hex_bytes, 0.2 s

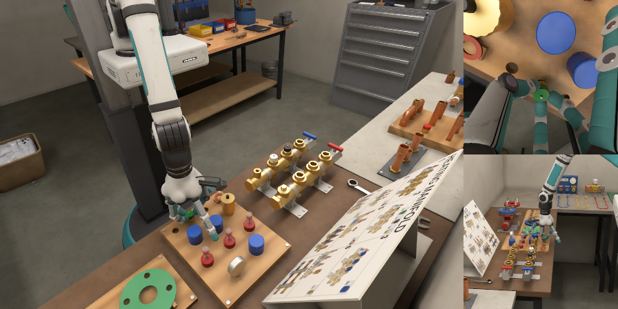R -140 556 474, 0 100 0, -92 0 -39, 17, tips 0 -16 145, 105 -34 136, 10 14 146, -10 14 146, -106 -34 135. Base. Camera 585, -3 61 79, 100 5 0

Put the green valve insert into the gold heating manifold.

7F47C9685800800800FC280081E7E57D580E8177F17F37E68027E57E682B808823800800800
